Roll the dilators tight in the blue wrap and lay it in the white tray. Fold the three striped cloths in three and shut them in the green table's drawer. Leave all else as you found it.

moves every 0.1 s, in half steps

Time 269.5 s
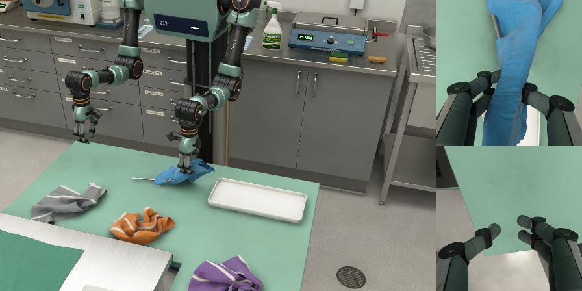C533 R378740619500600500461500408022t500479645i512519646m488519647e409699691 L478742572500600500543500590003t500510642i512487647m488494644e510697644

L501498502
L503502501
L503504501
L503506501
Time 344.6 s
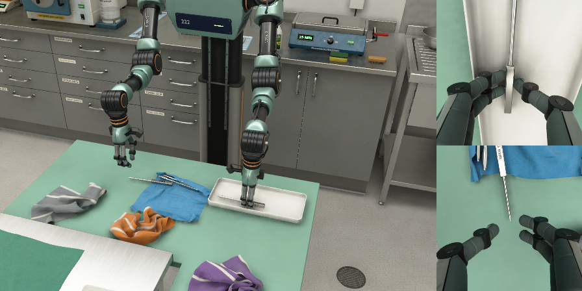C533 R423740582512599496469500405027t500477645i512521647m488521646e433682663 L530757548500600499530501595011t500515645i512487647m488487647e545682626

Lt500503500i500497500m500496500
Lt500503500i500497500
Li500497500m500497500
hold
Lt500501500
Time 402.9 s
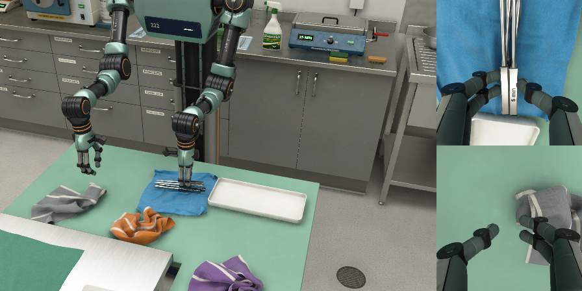C533 R395740570512599496469500405027t500477645i512521647m488521646e405682651 L476752567500600500516500599019t500518645i512481646m488483646e503697643

L501502502
L501504504
L501504504
L501502504
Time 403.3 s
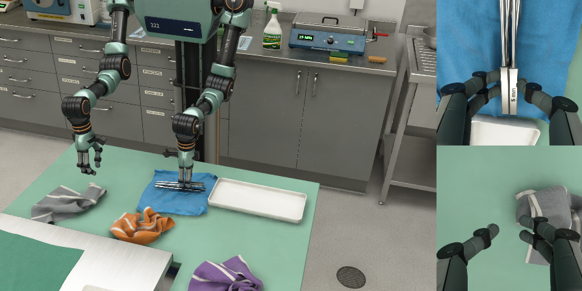C533 R395740570512599496469500405027t500477645i512521647m488521646e405682651 L476753568500600500516500599019t500518645i512481646m488483646e503697643

hold
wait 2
L499498503
L499500503
L499500503
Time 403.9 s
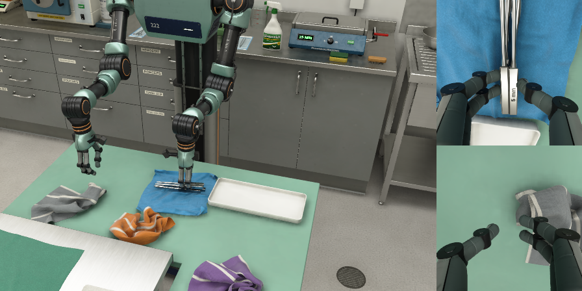C533 R395740570512599496469500405027t500477645i512521647m488521646e405682651 L476754568500600500516500599019t500518645i512481646m488483646e503697643

L501500502503500501500m500518492
L501502502
L501502502500500500500
L499502503
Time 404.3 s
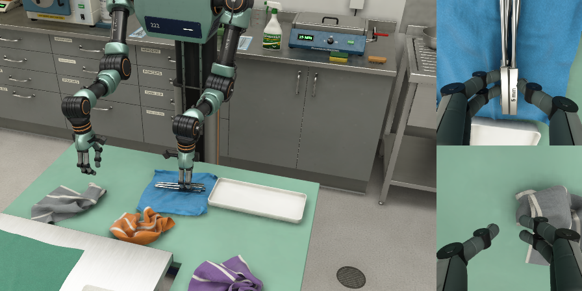C533 R395740570512599496469500405027t500477645i512521647m488521646e405682651 L476754568500600500516500599019t500518645i512482646m488483646e503697643

L499504503m500518493
L501498502
hold
hold
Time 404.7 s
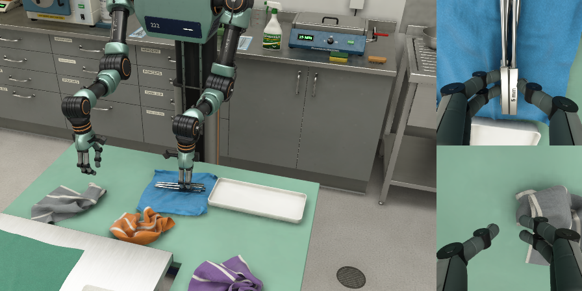C533 R395740570512599496469500405027t500477645i512521647m488521646e405682651 L476754568500600500516500599019t500518645i512482646m488483646e503697643

hold
hold
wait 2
Lt500486495i500511496m500511496
Lt500498499i500502499m500502499
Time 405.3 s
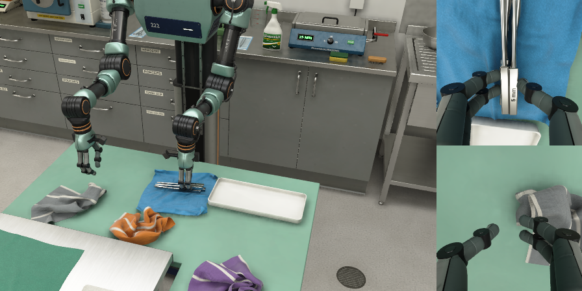C533 R395740570512599496469500405027t500477645i512521647m488521646e405682651 L476754568500600500516500599019t500518645i512481646m488483646e503697643

Lt500501500i500499500m500499500
Lt500502500i500498500m500498500
Lt500503500i500497500m500497500
hold
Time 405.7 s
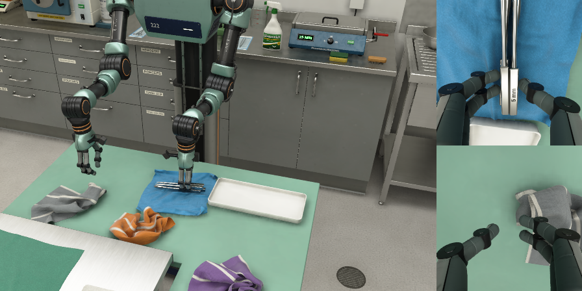C533 R395740570512599496469500405027t500477645i512521647m488521646e405682651 L476755568500600500516500599026t500522646i512479646m488480646e503697643

Lm500498500
Lm500498500
Lt500501500
hold
Lm500499500
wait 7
L501484502
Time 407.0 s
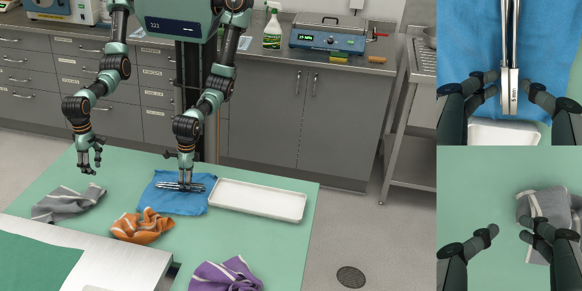C533 R395740570512599496469500405027t500477645i512521647m488521646e405682651 L476754568500600500516500599029t500524646i512478646m488477646e503697643

L501470502
L501462502
L501466502
L501476502
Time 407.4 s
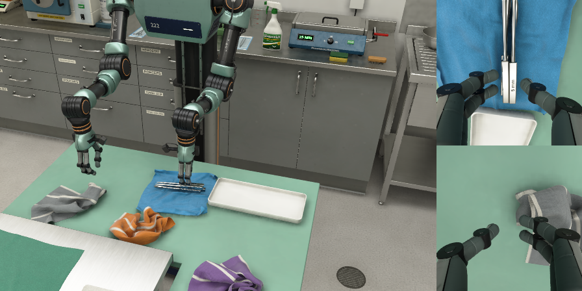C533 R395740570512599496469500405027t500477645i512521647m488521646e405682651 L476747568500600500516500599029t500524646i512478646m488477646e503697643

hold
hold
hold
Rt500502500i500498500m500499500 L496496495t500495500i500504500m500504500
R503498501t500510497i500492498m500492498 L491492488501502502500
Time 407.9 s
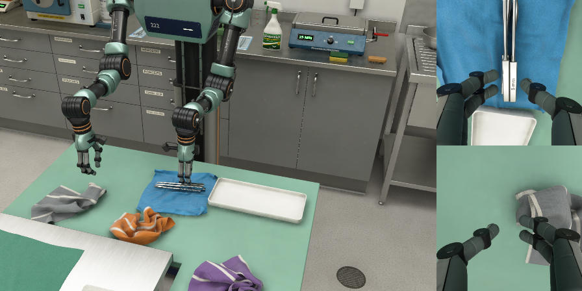C533 R395740570512599496469500405026t500478645i512521647m488521646e405682651 L476747567500600500516500599028t500523646i512478646m488478646e502697642

R504500500501500502500t500503499i500497499m500498499 L483486477501504502500m500504500
R504502499501500504500t500511496i500491497m500491497 L473484467499506503500t500497499
R506502498501500504500t500498502i500501501m500500501 L462482461500508504500t500492497i500505498m500506498
R506502498501500504500t500503500i500497500m500497500 L454484462500510504500t500498499i500501500m500501500
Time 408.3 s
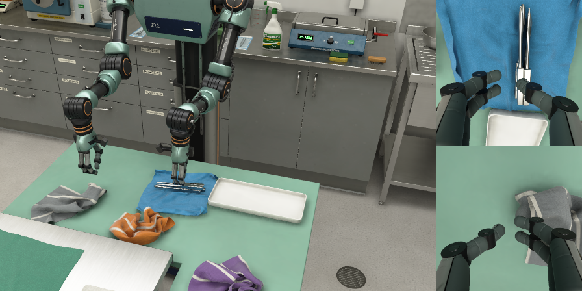C533 R396741570510599497469500405011t500486643i512514645m488515645e406681650 L470744560498600501520500598018t500517645i512482646m488482646e499693635

R506502500502500506500t500495503i500503502m500503502 L449488466499510503500t500495498i500503499m500504499
R506502500500500506500t500497501 L445492473499508503500t500504501i500499501m500498501
R508502499500500504500 L440496482501508502500t500504502i500499501m500499501
R508502499501500504500 L436496489500508500500t500504502
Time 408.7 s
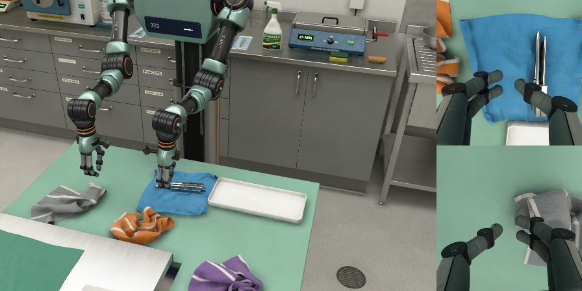C533 R397742569506600498469500405017t500482645i512517647m488517646e407680649 L459743554496600501526500596017t500517644i512483646m488483646e492686627

R506502498501500504500i500501500 L438496495498506501500
R504500499501500504500 L444498499498504501500
R503500501 L460498502500504500500
R503498501501500502500 L474498505
